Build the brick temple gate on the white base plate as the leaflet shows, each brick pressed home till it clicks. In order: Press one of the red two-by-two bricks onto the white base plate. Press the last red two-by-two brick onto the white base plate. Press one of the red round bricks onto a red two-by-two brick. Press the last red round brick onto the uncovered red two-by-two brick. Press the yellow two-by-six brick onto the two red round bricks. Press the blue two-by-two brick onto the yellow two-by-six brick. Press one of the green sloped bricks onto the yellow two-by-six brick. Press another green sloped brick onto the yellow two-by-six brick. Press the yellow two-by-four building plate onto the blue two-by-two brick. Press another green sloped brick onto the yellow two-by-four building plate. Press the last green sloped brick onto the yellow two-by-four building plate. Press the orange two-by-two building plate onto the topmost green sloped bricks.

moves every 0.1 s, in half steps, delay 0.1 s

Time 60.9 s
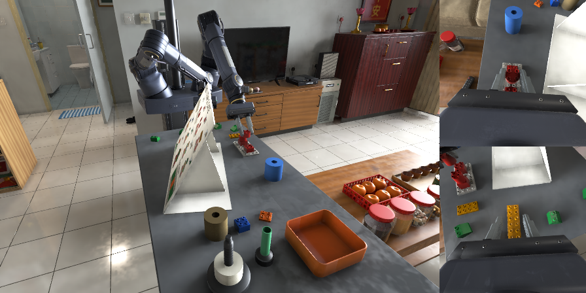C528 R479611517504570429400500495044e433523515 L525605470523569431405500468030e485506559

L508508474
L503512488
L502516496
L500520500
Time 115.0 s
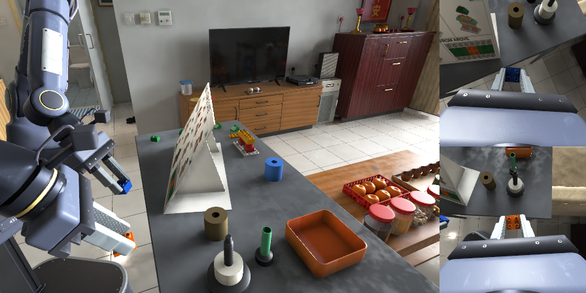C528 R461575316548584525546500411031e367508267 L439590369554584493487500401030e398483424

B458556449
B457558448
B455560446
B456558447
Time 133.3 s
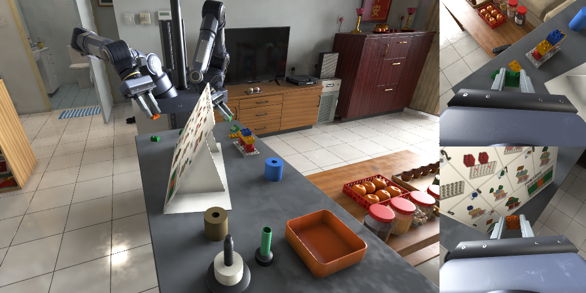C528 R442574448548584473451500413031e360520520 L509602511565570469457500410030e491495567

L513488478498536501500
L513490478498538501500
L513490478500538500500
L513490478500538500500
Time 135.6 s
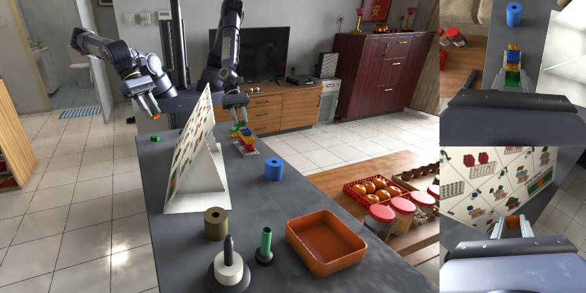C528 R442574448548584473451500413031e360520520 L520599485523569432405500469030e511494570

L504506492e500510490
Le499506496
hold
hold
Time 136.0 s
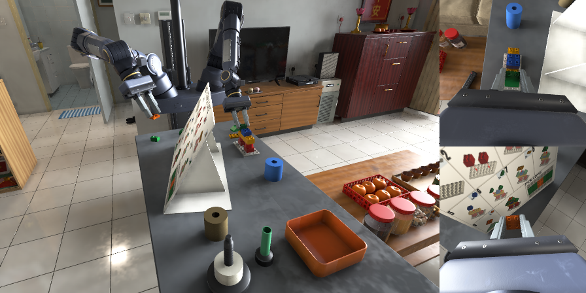C528 R442574448548584473451500413031e360520520 L521601482523569431405500469030e511497568

L502500503
L502502503500498500500
L501504504
L500506503
L501508502
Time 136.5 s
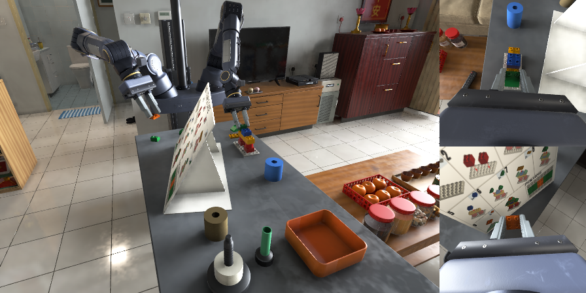C528 R442574448548584473451500413031e360520520 L521601482523569432405500468030e511497568

L501510502
L502514503
L502516503
hold
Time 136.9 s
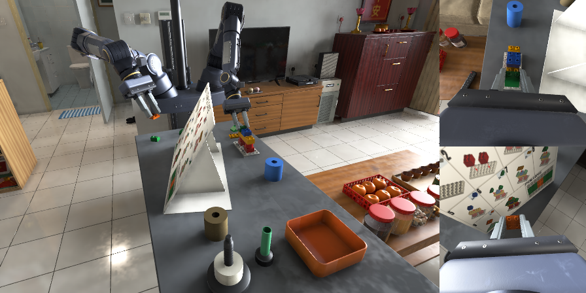C528 R442574448548584473451500413031e360520520 L521603482524569431405500468030e512498567

hold
L502506503
L502498503503500500524
hold
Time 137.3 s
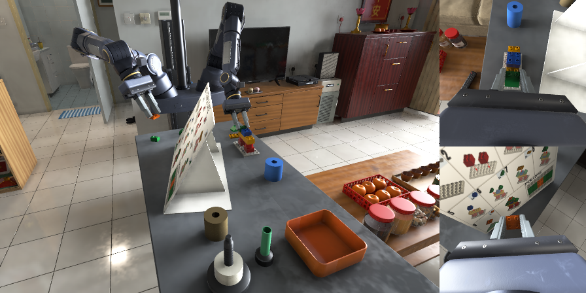C528 R442575448548584473451500413031e360520520 L521603482524569431405500468030e512498567

L500496503
hold
hold
hold
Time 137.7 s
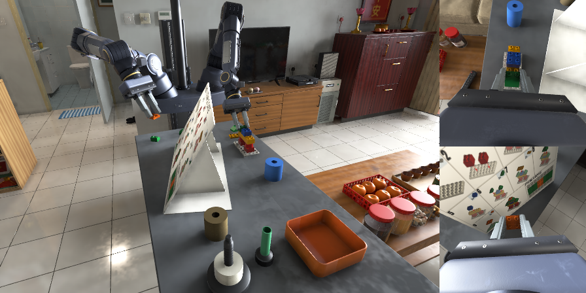C528 R442574448548584473451500413031e360520520 L521603482524569432405501468030e511498567

hold
hold
hold
hold
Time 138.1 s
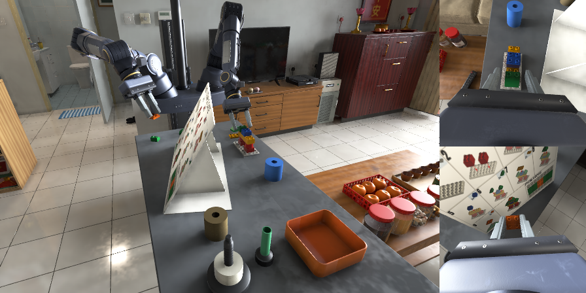C528 R442574448548584473451500413031e360520520 L521602482524569432405501468054e511498568

L501496502
L499474496500502500500
L493450490500508500500
L476446498498520501500
L461460511498530501500
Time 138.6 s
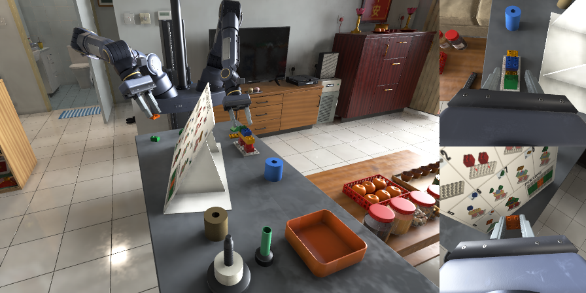C528 R442574448548584473451500413031e360520520 L520597481522569431404501470054e508495570

L455474520497536500500
L452482523497538500500
L452488523498538501500
L451492524498538501500
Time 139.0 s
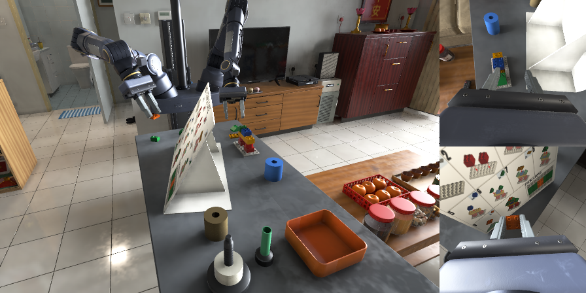C528 R442574448548584473451500413031e360520520 L511591484504568427400501495054e518491577

L452498526498538501500
L453502527498540501500
L453506527498540501500
L453510527498538501500
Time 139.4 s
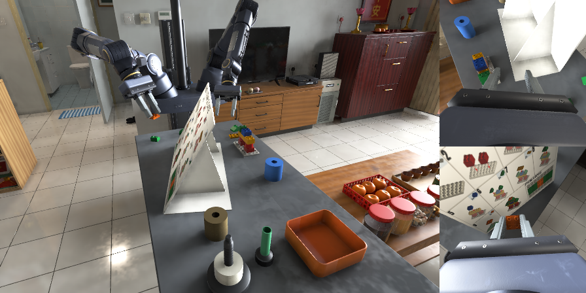C528 R442574448548584473451500413031e360520520 L500590489483568428403501524054e531494582

L451512528498538501500
L453512527498538501500
L453514527500538503500
L451514528500538503500
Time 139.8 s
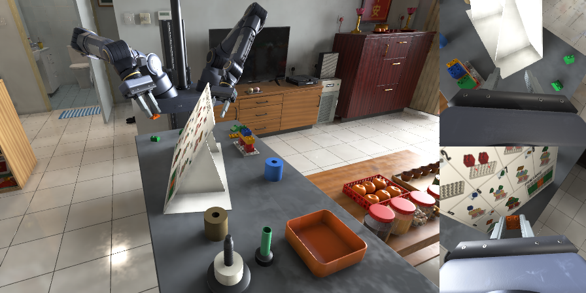C528 R442574448548584473451500413031e360520520 L490593495463567436414501550054e541501583

L454516529498536501500
L455518530498536501500
L454518532498538501500
L454518532500538503500
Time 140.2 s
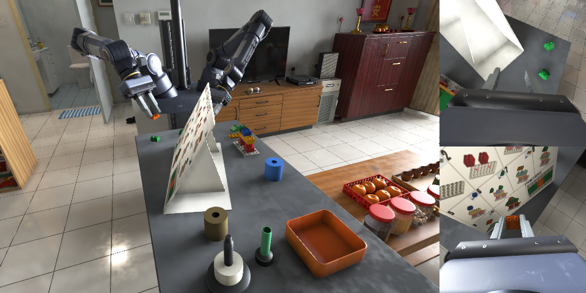C528 R442574448548584473451500413031e360520520 L480597501446566448431501572054e547509581

L455518530500538503500
L455520530498538501500
L454520532498538501500
L454520532501538502500e499538471
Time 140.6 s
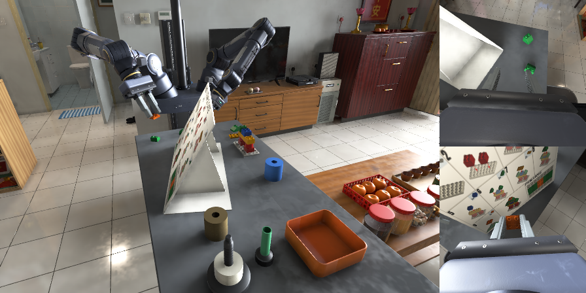C528 R442574448548584473451500413031e360520520 L470601507433565465454501589054e549517577

L455522530501536502500
L454526529500534503500
L459528522498526501500
L469526515500518500500
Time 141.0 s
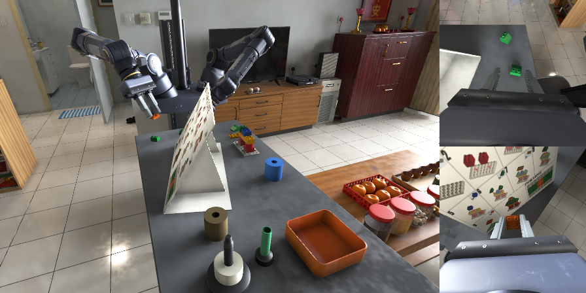C528 R442574448548584473451500413031e360520520 L459607513425564485481500598054e548525570

L483516510500510500500
hold
hold
hold
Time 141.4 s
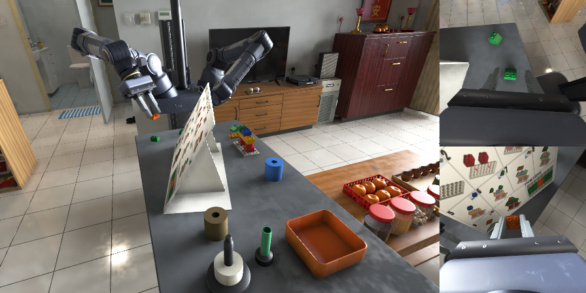C528 R442574448548584473451500413031e360520520 L455610515424564492490500599054e546529566

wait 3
L492516496500502500500
L484534492
L484540495502502499500
L492534499
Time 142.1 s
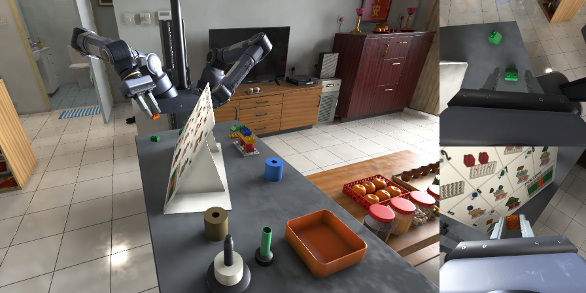C528 R442574448548584473451500413031e360520520 L453614514424564493490500600054e544532564

L497518502
L500504503
hold
L501498502498500501460
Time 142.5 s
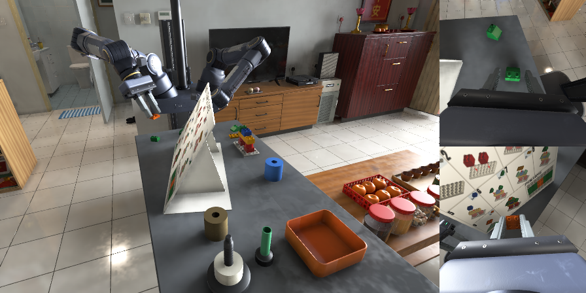C528 R442574448548584473451500413031e360520520 L452619514424565493491499600054e543535562

L501498502498500501460
L501500502500500500460
hold
hold
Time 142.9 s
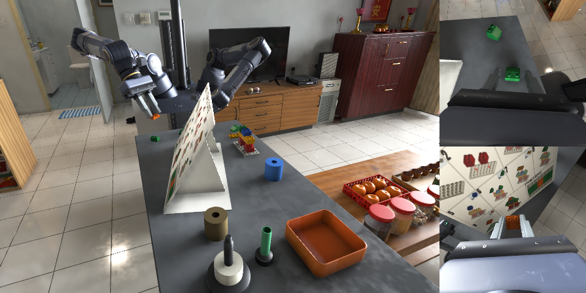C528 R442574448548584473451500413031e360520520 L452619514424564493491500600054e543535562

L500498503500500500460
L500498503500500500490
L501498502500500500490
L501498502500500500490
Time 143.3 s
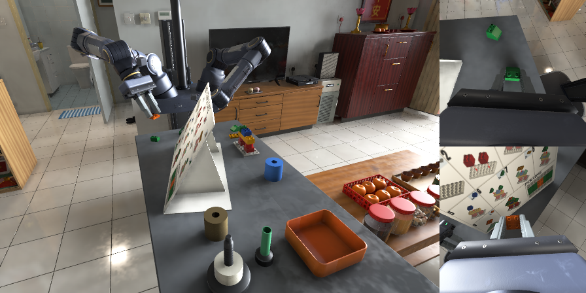C528 R442574448548584473451500413031e360520520 L452619514424565493491499600031e543535562

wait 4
L503470500498498501500
L508444497498494501500
L524442489500482500500
L539450479500470500500
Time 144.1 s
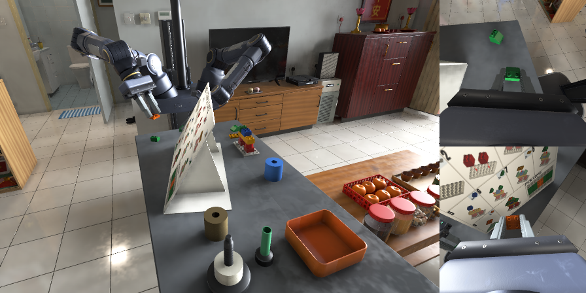C528 R442574448548584473451500413031e360520520 L453613513424564491489500599031e543531564

L547458473500464500500
L550466473500462500500
L548472474500462500500
L550470473500462500500
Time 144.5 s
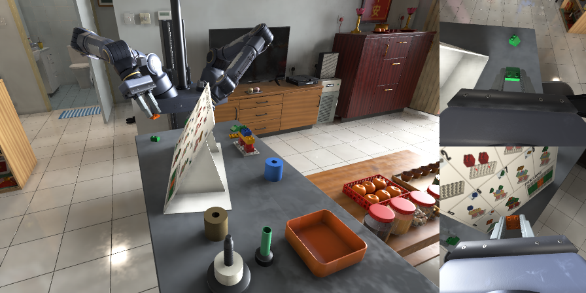C528 R442574448548584473451500413031e360520520 L462604507429564473464500593031e547521571

L550470473500462500500
L551474475500462500500
L549476476499462498500
L551476475499462498500
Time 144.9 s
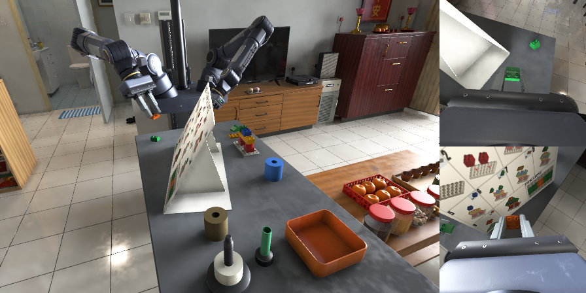C528 R442574448548584473451500413031e360520520 L473598501439565454439499579031e547513578

L551478475500462500500
L551482475500462500500
L549484476497464500500
L552486476499464498500
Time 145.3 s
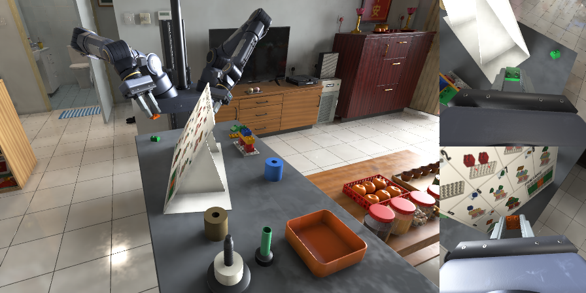C528 R442574448548584473451500413031e360520520 L484594495455565438419499558031e544505581

L553488478500462500500
L553488478500460500500
L553494478500462500500e460474490
L553494478499462498500e458476486
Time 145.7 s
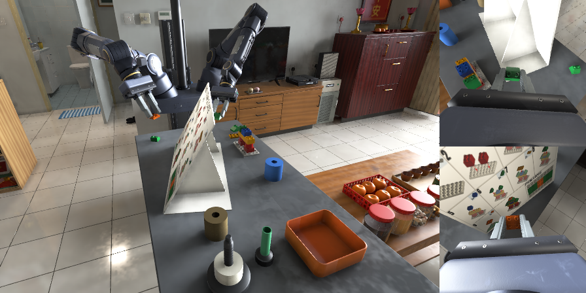C528 R442574448548584473451500413031e360520520 L496591490474564428406499533031e539500582

L553496478499462498500e457482485
L553500481500462500500
L553500481500462500500
L555502480500462500500
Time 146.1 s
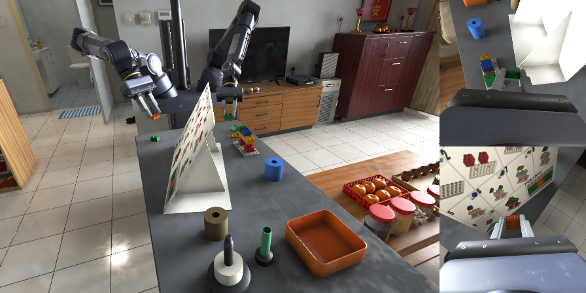C528 R442575448548584473451500413031e360520520 L507591485496564424400499505031e530496579

L553506478500462500500
L551508478499464498500
L542512479500472497500
L531516482500480500500
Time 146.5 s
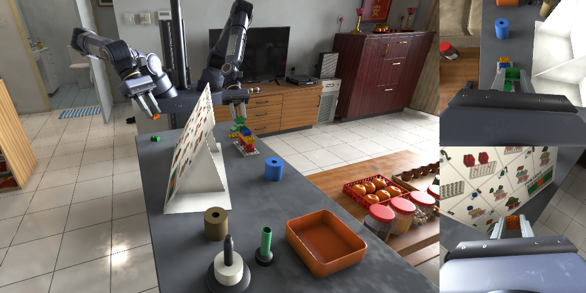C528 R442574448548584473451500413031e360520520 L519592479517564425403499477031e522496574

L516510491
L506504498500498500500
hold
hold
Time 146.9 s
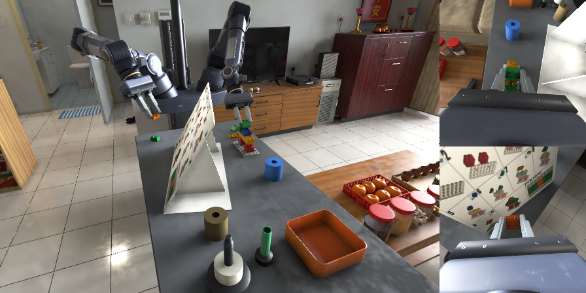C528 R442574448548584473451500413031e360520520 L523595476524564427405500469031e519498570

hold
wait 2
L508500484
L514500465500498500500
L518502454
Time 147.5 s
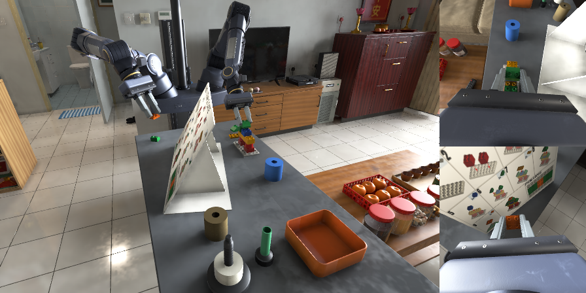C528 R442574448548584473451500413031e360520520 L523595475524564427405500469031e519499569

L520502453501500502500
L517504463501500502500e463518470
L510504473e469516475
L505510486e491518484
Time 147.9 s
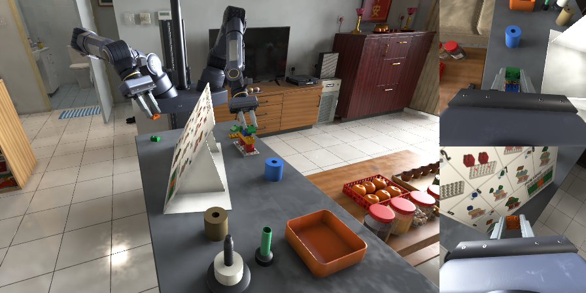C528 R442574448548584473451500413031e360520520 L527596465524566428405499468031e512502564

L503518498e507518490
L502520503e514516492
L500518503e514516492
L500512503e508512494
